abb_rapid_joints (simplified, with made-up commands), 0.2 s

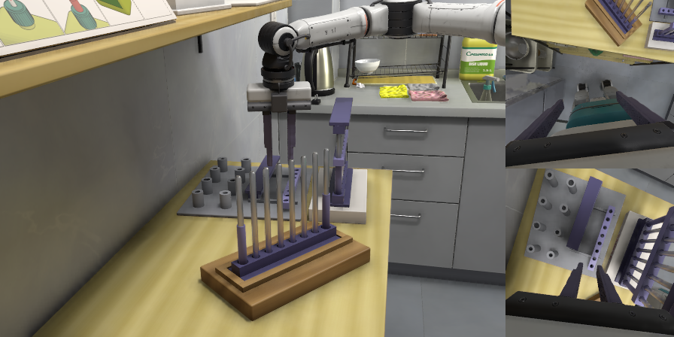R joints 94 56 -98 82 -92 88 -59, 517 -393 122, 0 -9 -100, -100 7 0, 33. L joints 121 18 -73 123 -51 94 -68, 210 35 327, 0 0 -100, 0 -100 0, 128. Torso joints 389. Camera 600 649 493, -2 -94 -35, -100 4 -4
T_ROB_R: MoveAbsJ [93.7,55.5,-98.0,82.2,-91.7,87.9,-59.5], v10, fine, tool0;
T_ROB_R: g_MoveTo 33.1;
T_ROB_L: MoveAbsJ [120.7,17.8,-72.6,123.3,-50.9,94.1,-68.4], v10, fine, tool0;
T_ROB_L: g_MoveTo 128.0;
Set_torso [388.6];

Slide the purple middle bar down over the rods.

T_ROB_R: MoveAbsJ [90.7,61.4,-96.0,77.4,-87.3,84.1,-64.4], v300, fine, tool0;
